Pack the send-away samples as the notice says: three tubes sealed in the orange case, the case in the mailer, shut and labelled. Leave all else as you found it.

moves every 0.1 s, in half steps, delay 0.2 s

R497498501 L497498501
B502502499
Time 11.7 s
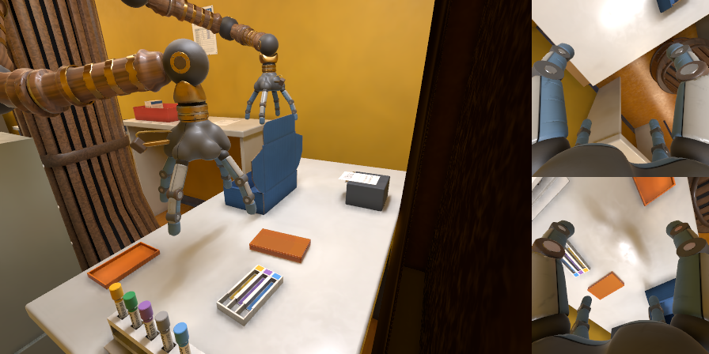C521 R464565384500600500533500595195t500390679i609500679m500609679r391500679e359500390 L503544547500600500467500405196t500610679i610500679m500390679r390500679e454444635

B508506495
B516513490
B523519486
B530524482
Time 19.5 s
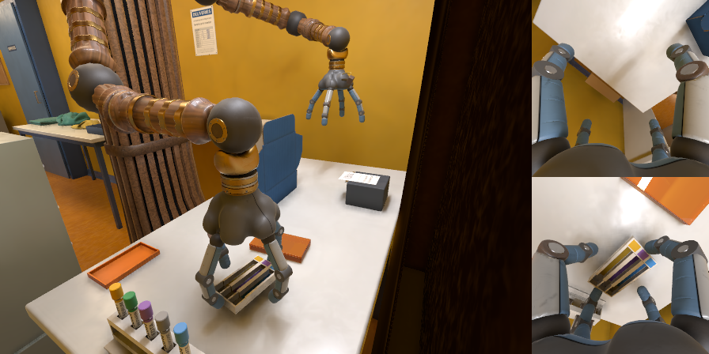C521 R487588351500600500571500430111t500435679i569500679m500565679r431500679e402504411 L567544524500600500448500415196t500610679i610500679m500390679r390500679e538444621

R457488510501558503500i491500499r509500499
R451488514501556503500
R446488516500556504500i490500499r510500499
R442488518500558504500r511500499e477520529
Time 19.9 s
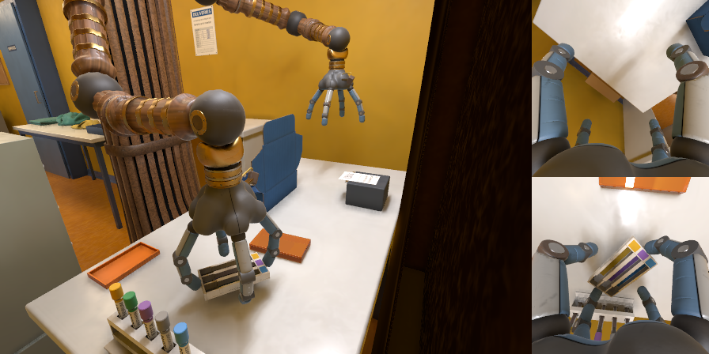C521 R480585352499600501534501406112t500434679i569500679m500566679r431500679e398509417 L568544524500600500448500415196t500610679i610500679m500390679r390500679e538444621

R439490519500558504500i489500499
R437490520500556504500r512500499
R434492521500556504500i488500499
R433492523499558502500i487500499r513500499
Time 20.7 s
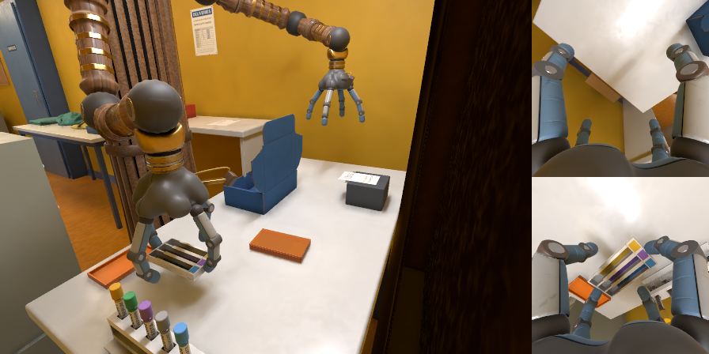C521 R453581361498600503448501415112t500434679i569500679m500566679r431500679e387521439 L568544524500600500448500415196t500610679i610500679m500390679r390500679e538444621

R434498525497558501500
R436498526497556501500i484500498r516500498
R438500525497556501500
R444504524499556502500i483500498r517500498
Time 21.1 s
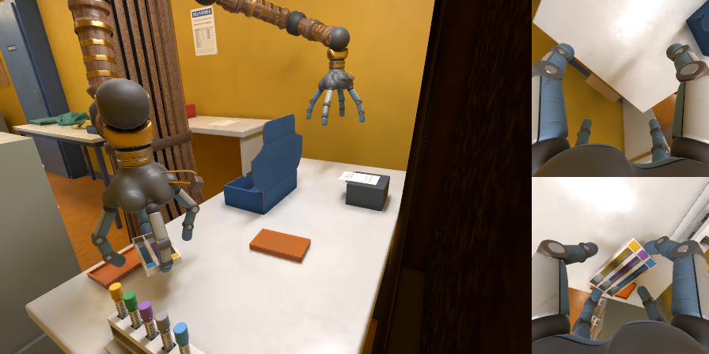C521 R438580366498600502416499446112t500434679i568500679m500566679r432500679e383525452 L568544524500600500448500415196t500610679i610500679m500390679r390500679e538444620

R446506523500558500500
R450508520498558499500i482500498
R457512519498556499500r518500498
R465516516498556499500
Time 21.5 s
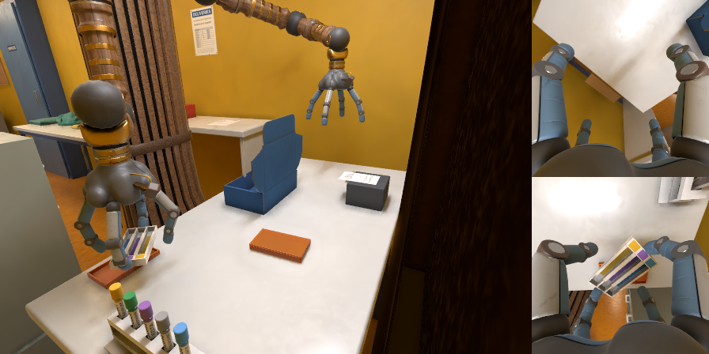C521 R425580372499600501401499488112t500434679i568500679m500566679r432500679e381526463 L568544524500600500448500415196t500610679i610500679m500390679r390500679e538444620

R471518513498554499500i481500497r519500497
R478518509500548500500
R486518506500538500500r520500497
R492516503500528500500i480500497
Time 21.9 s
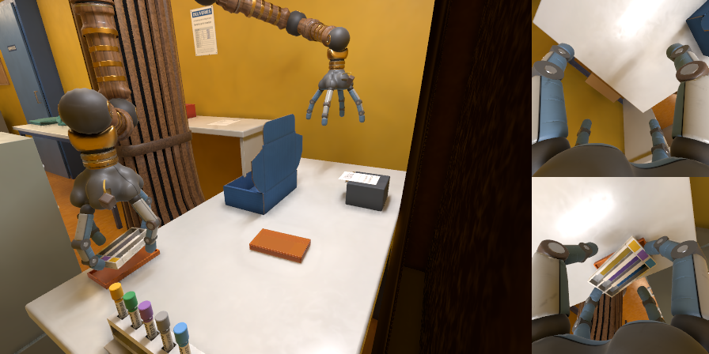C521 R418584375501600500405501531112t500434679i568500679m500566679r432500679e379527471 L568544524500600500448500415196t500610679i610500679m500390679r390500679e538445620

R495512502500518500500
R497506501500508500500i479500497r521500497
R498502499
R498500499i478500496
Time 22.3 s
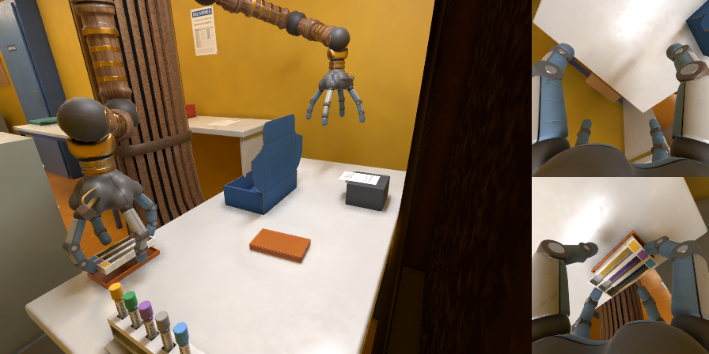C521 R416587376501600500415500552112t500434679i568500679m500566679r432500679e379527473 L568544524500600500448500415196t500610679i610500679m500390679r390500679e538445620

Rr522500496
hold
Ri477500496
Rr523500496
hold
Ri476500496r524500496
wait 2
Ri475500496
Rr525500495
R498500499i475500495
Rr526500495
Ri474500495
hold
Rr526500495
R496502500500500496500i473500495r527500495
R494502499499502488500
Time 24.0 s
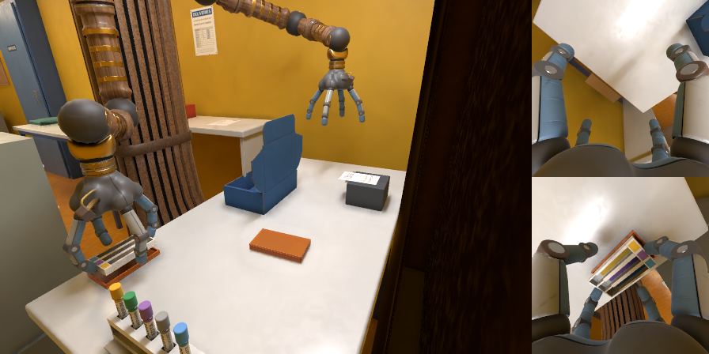C521 R416588376501600500415500552112t500434679i568500679m500566679r432500679e379527473 L568544524500600500448500415196t500610679i610500679m500390679r390500679e538444620

R491504500500502482500
R488504501499500479500r528500495
R493506501499500484500i472500494r528500494
R496508500
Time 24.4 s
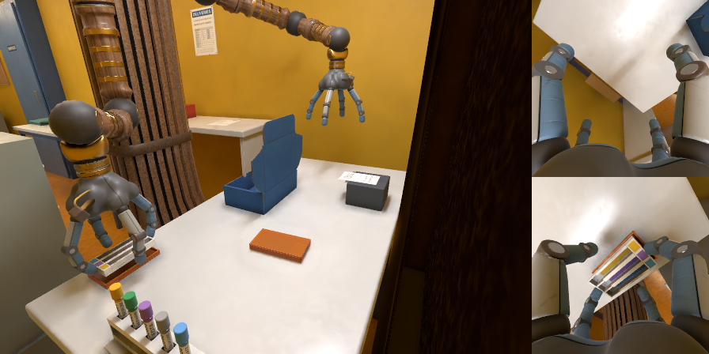C521 R415588376508600500416507553112t500434679i567500679m500566679r432500679e379527475 L568544524500600500448500415196t500610679i610500679m500390679r390500679e538444620

R496510498r529500494
R498508499i471500494
R496504498
R494502495
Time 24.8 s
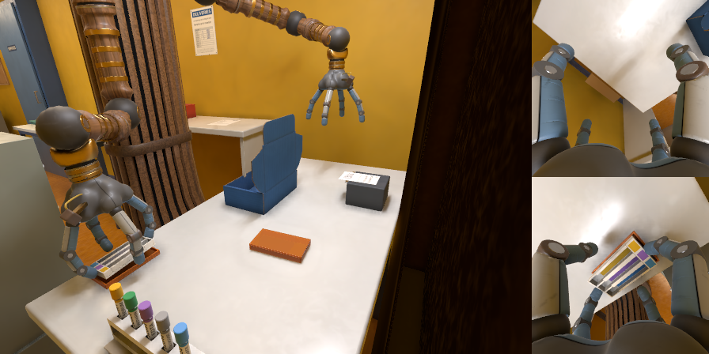C521 R415590376515599500416513553112t500434679i567500679m500566679r433500679e379527477 L568544524500600500448500415196t500610679i610500679m500390679r390500679e538445620

R494500495498500499500
R496502498495500502500i470500494r530500494
R499504502494500504500e510500512
R498504504494500504500
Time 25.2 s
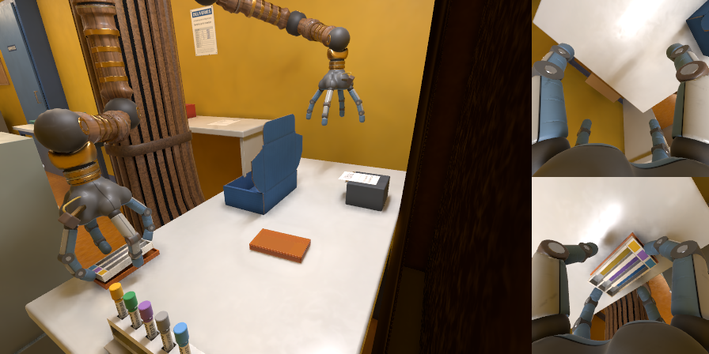C521 R414591375515599499416513553112t500434679i567500679m500566679r433500679e379527477 L568544524500600500448500415196t500610679i610500679m500390679r390500679e538445620

R496502504
R493500505497500501500i469500493r531500493
R493500501500500504500
R497502501503500508500
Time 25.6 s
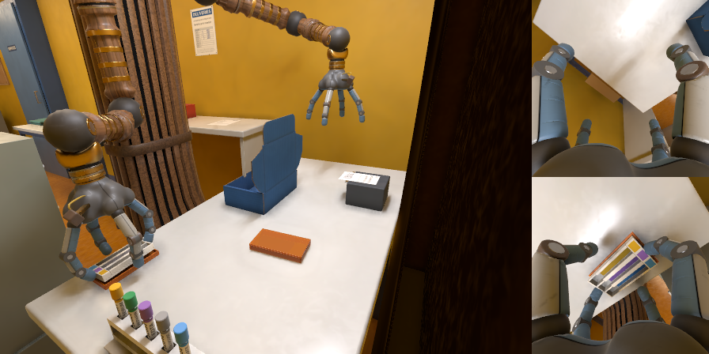C521 R414592376513599495416513552112t500434679i567500679m500566679r433500679e380527480 L568544524500600500448500415196t500610679i610500679m500390679r390500679e538445620

R501502498506500510500
R501502498506500510500i468500493r532500493
R501504498505500507500
R498506499505500507500
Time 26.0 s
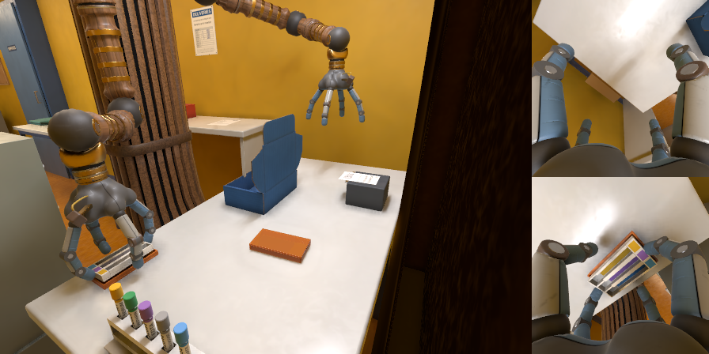C521 R413592376508600497415508553112t500434679i567500679m500566679r433500679e380527478 L568544524500600500448500415196t500610679i610500679m500390679r390500679e538445620

R499504497504500506500
Ri467500493r533500493
hold
R497498501i467500492
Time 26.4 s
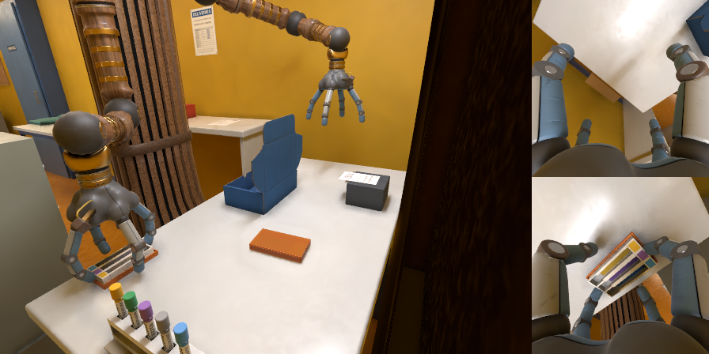C521 R414593375502600501415501553112t500434679i567500679m500566679r433500679e380527474 L568544524500600500448500415196t500610679i610500679m500390679r390500679e538445620

Rr533500492
Rt500494500i472500494m500506500r528500494
Rt500488500i479500496m500511500r521500496
Rt500484500i486500498m500516500r514500498
Ri489500499r511500499
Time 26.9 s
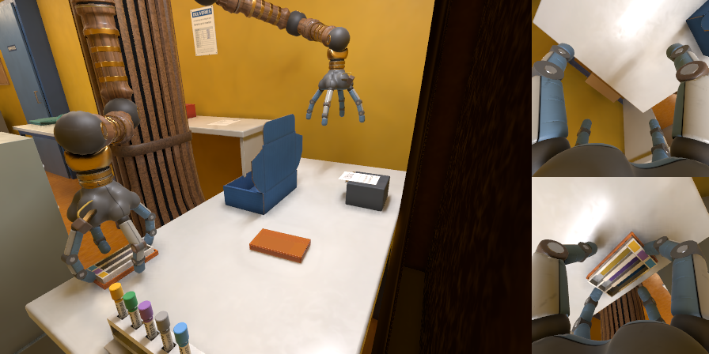C521 R414593375502600501415501553118t500431679i567500679m500569679r433500679e380527474 L568544524500600500448500415196t500610679i610500679m500390679r390500679e538445620

Ri492500500r508500500
Ri494500500r506500500
Ri497500500r503500500
Ri499500500r501500500
Ri501500500r498500500
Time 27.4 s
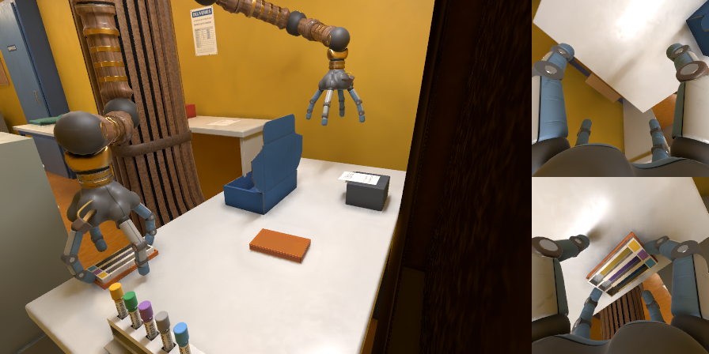C521 R414593375502600501415501553145t500417679i570500679m500582679r430500679e380527474 L568544524500600500448500415196t500610679i610500679m500390679r390500679e538445620

Ri504500500r496500500
Ri506500500r494500500
Ri508500500r492500500
Ri509500500r491500500
hold
Ri504500499r496500499
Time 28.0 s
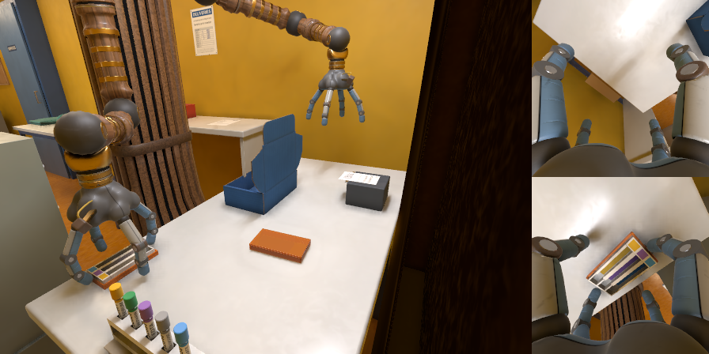C521 R414593375502600501415501553145t500417679i575500679m500582679r424500679e380527474 L568544524500600500448500415196t500610679i610500679m500390679r390500679e538445620

hold
hold
Ri501500500
R497490501
R497474501
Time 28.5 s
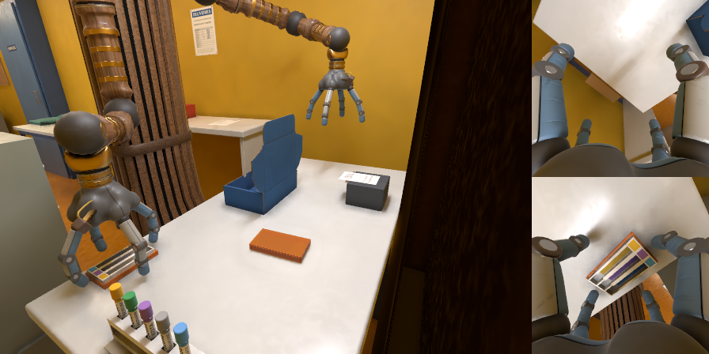C521 R414593375502600501415501553145t500417679i582500679m500582679r418500679e380527474 L568544524500600500448500415196t500610679i610500679m500390679r390500679e538445620

R498462499
R498454499
R498456499
R498468499
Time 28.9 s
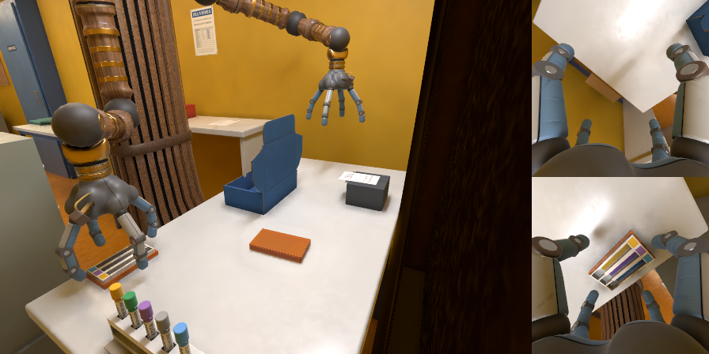C521 R414588376502600500415501553145t500417679i583500679m500582679r418500679e380527474 L568544524500600500448500415196t500610679i610500679m500390679r390500679e538445620

R498480499
hold
R498498499
hold
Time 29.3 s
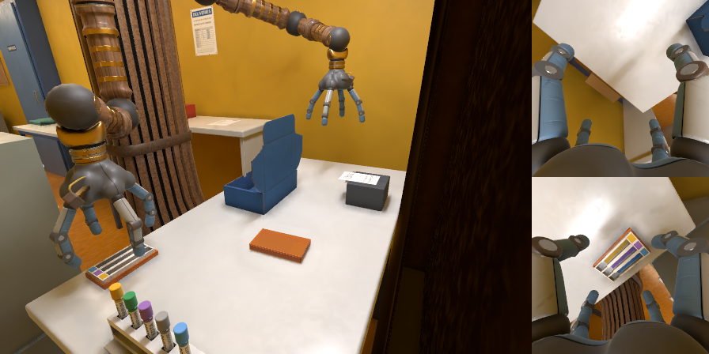C521 R414581376502600500415501553145t500417679i583500679m500582679r417500679e380527473 L568544524500600500448500415196t500610679i610500679m500390679r390500679e538445620

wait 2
Rt500499501i493500500m500493500r507500500
Rt500490498i497500501m500497501r503500501
Rt500490498i497500501m500497501r503500501
Rt500490498i497500501m500493500r503500501
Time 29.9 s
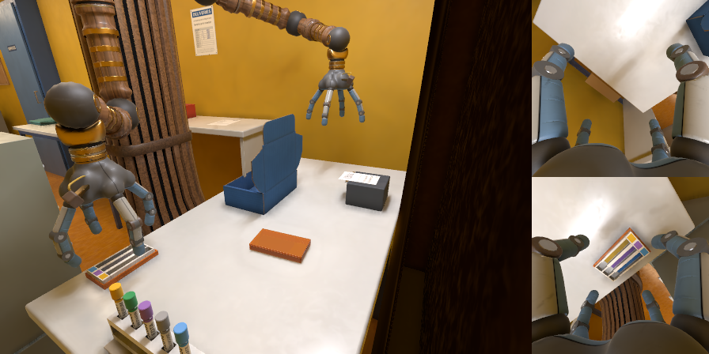C521 R414581375502600501415501553145t500417679i581500679m500581679r419500679e380527472 L568544524500600500448500415196t500610679i610500679m500390679r390500679e538445620

R497498501t500490498i497500501m500493500r503500501
Rt500490497i497500501m500493500r503500501
Rt500490497i497500501m500493499r503500501
Rt500490497m500493500
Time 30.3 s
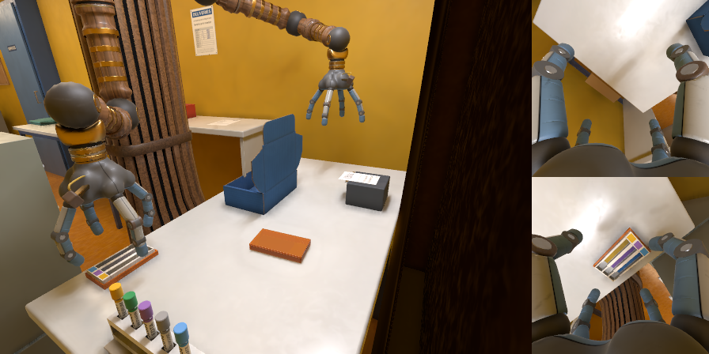C521 R414580375502600501415501553150t500404677i577500680m500574679r423500680e380527473 L568544524500600500448500415196t500610679i610500679m500390679r390500679e538445620

Rt500490496i497500501m500493499r503500501
Rt500490496m500493499
Rt500491496i497500501m500493499r503500501
Rt500495498i497500501m500493499r503500501
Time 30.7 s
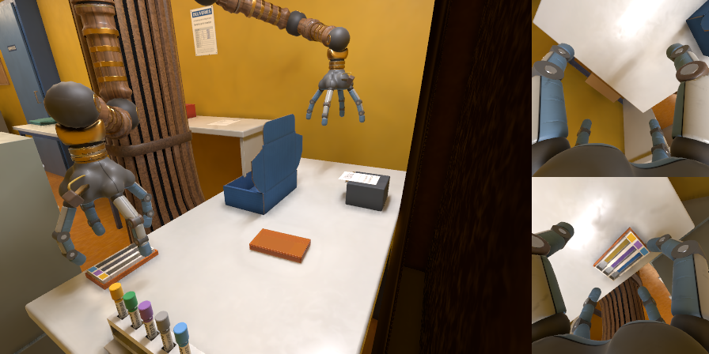C521 R414580376502600501415501553156t500391673i574500681m500566679r426500681e380527473 L568544524500600500448500415196t500610679i610500679m500390679r390500679e538445620

R498498499500498500500t500494499i494500502m500488498r506500502
R498492499498490499500t500495499i493500502m500488498r506500502
R499486497496482498500t500495499i492500501m500489497r507500501
R500480496495472497500t500494498i491500500m500489497r509500500
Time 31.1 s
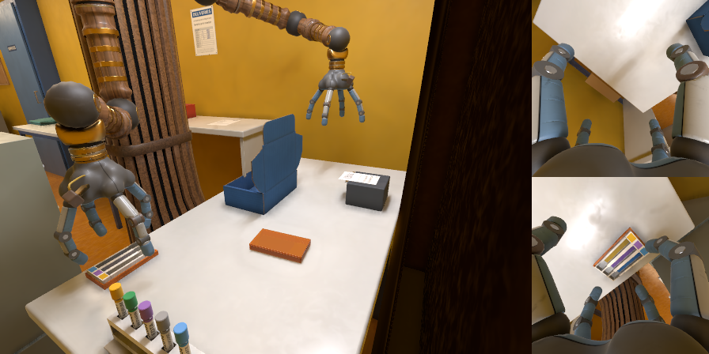C521 R414580376502600501415501552155t500382669i570500682m500557677r430500682e380527472 L568544524500600500448500415196t500610679i610500679m500390679r390500679e538445620

R502476492493462496500t500494498i490500500m500489497r509500500
R505472485491454496500t500494498i491500500m500489496r509500500
R508468479488448496500t500495498i491500500m500489496r508500500
R511468474487448498500t500494498i491500500m500489496r508500500
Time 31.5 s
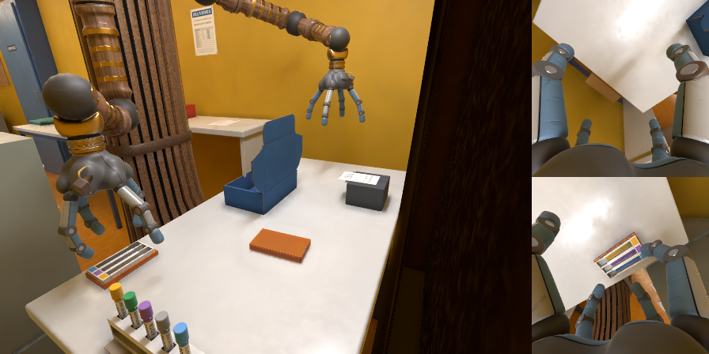C521 R414576374504600497406504533149t500374667i560500683m500542674r439500683e380527473 L568544524500600500448500415196t500610679i610500679m500390679r390500679e538445620

R513468469487448500500t500494497i491500499m500490495r508500500
R515470465487448500500t500494497i491500499m500490495r508500500
R518472464487448503500t500494496i491500499m500490494r509500499
R519472461486448502500t500494497i492500499m500490494r509500499
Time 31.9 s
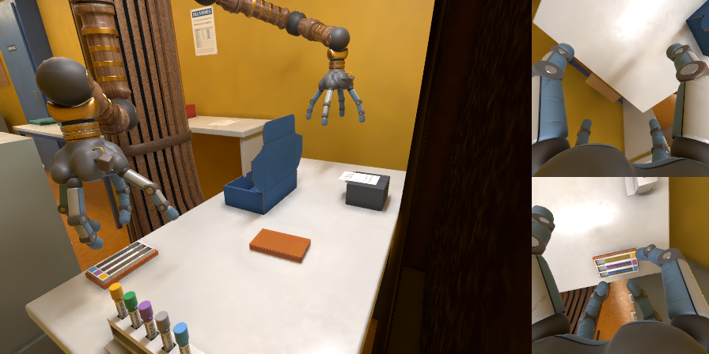C521 R417569368508599490400507493143t500366665i549500683m500529669r449500683e379527470 L568544524500600500448500415196t500610679i610500679m500390679r390500679e538445620

R520472459486448502500t500495497i492500499m500491494r509500499
R519474456485448504500t500495497i492500499m500491494r509500499
R519476456484448505500t500494495i492500498m500491493r509500498
R522478455484448505500t500494495i491500498m500492493r509500498
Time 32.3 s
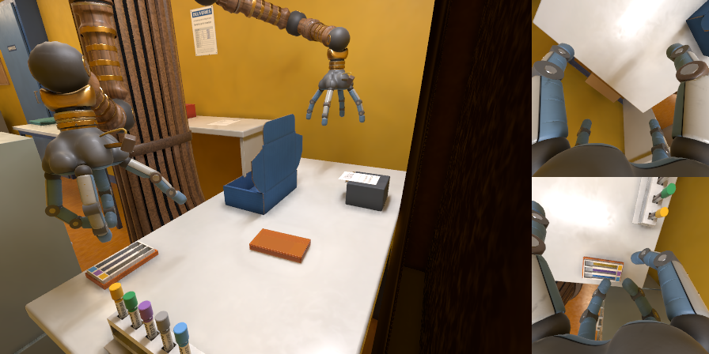C521 R422563360511598484411502454139t500359660i539500682m500517661r460500682e380527464 L568544524500600500448500415196t500610679i610500679m500390679r390500679e538445620

R521480457484448505500t500494495i491500498m500492493r509500498
R521482457481450506500m500492492r508500498
R520486459480450508500t500497497i496500499m500493492
R519490461480450508500t500499499m500493492r502500499
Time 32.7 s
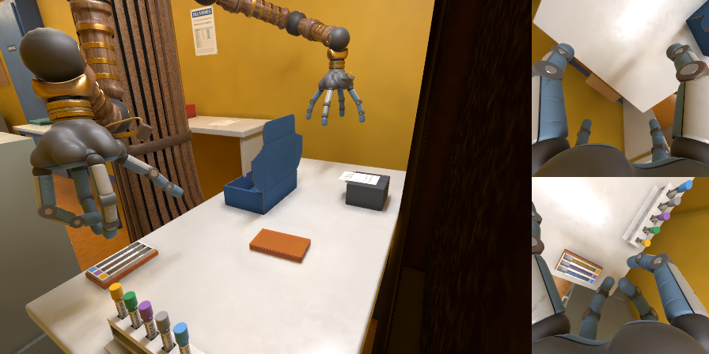C521 R428558349515596477437491423136t500351654i529500680m500507653r470500680e380526456 L568544524500600500448500415196t500610679i610500679m500390679r390500679e538445620

R516494463482450509500m500493492
R515498465481450511500m500494492
R514500467479450512500m500494492
R513508473479452512500m500494493
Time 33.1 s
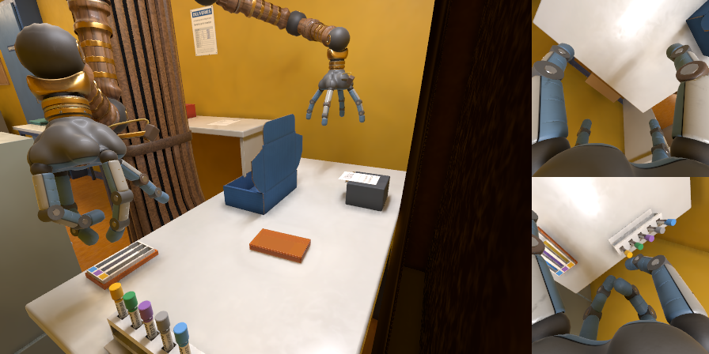C521 R433556340518594470472476407130t500348652i525500679m500499643r475500679e381525452 L568544524500600500448500415196t500610679i610500679m500390679r390500679e538445620

R511512477479452512500m500495494
R509518482478454514500m500495495
R507522486478456514500m500495495
R504522491480462513500m500495495
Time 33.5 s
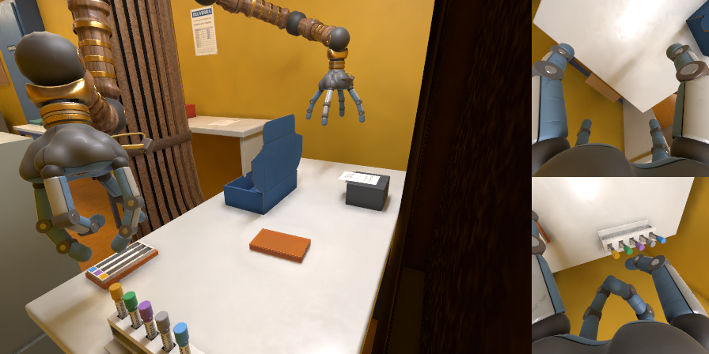C521 R436557333522590464511461409123t500349652i525500679m500491635r475500679e381525450 L568544524500600500448500415196t500610679i610500679m500390679r390500679e538445620

R500522496486470511500m500495495
R499522497490482506500m500495495
R498520499495492502500m500495495
R497512501m500496494
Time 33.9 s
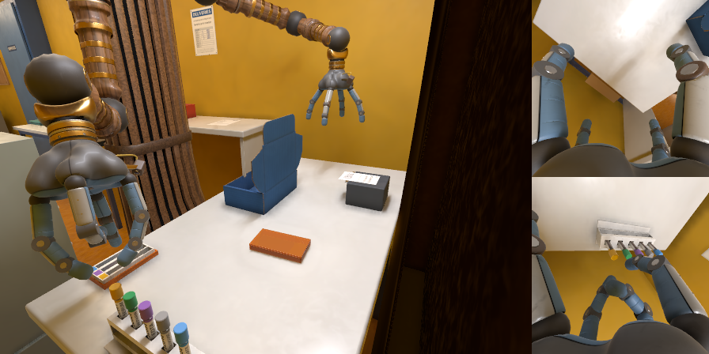C521 R438562331525587458541451423117t500349652i525500679m500486629r475500679e380525454 L568544524500600500448500415196t500610679i610500679m500390679r390500679e538445620

R497502501500500500500m500496494
Rm500496494
Rm500496495
Rm500496494
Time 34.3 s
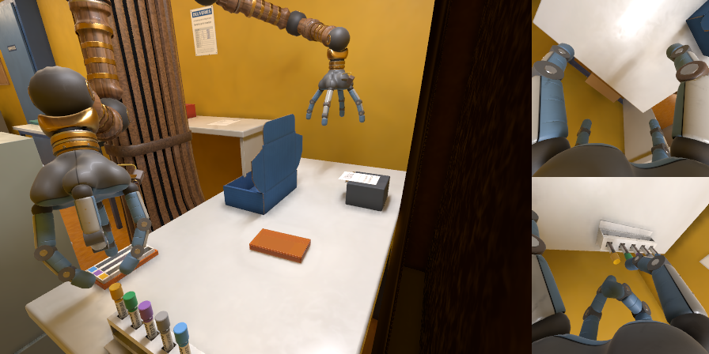C521 R438565331526587457545450426112t500349652i525500679m500480622r475500679e380525455 L568544524500600500448500415196t500610679i610500679m500390679r390500679e538445620

Rm500496495
hold
hold
R499514502
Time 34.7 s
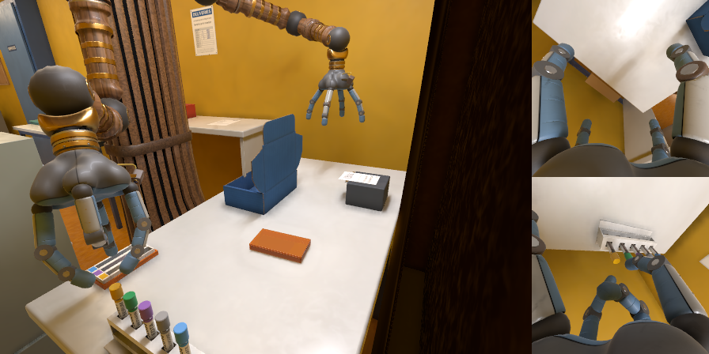C521 R438565331526587457545450426107t500349652i525500679m500475615r475500679e380525455 L568544524500600500448500415196t500610679i610500679m500390679r390500679e538445620

R502526505
R502530505
R501528503
R499526502
